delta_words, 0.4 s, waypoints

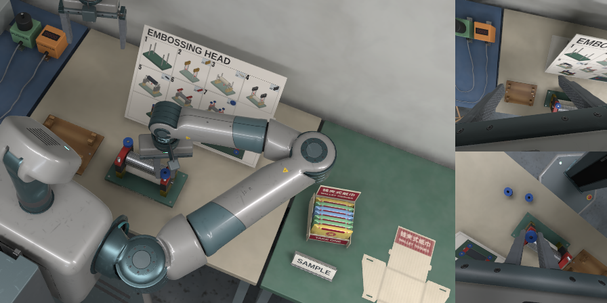R -15 1476 771, 0 100 0, -99 0 -11, 27. L -212 1324 1075, 0 100 0, 100 0 -6, 128. Base. Camera 1617, 9 86 49, 99 -10 0

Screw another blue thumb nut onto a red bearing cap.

R down 2 ccw 8 close 26 L right 0
